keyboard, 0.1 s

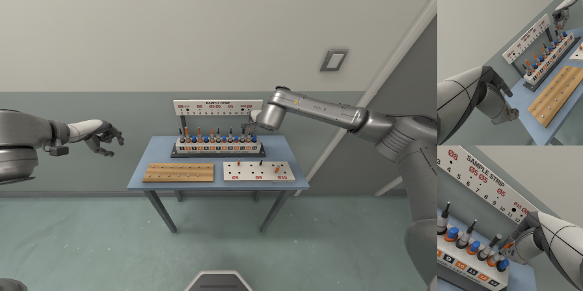R 160 445 585, 0 96 28, 0 -28 96, 0, tips 17 39 134, 18 61 135, 7 49 68, -11 47 60. L -361 362 369, 7 98 19, -33 21 -92, 18, tips 15 -27 134, 17 -75 136, 7 -47 80, -11 -44 71. Base. Head 0 43. Camera 592, 0 69 72, 100 0 0

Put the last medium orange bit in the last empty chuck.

R> f2 x1
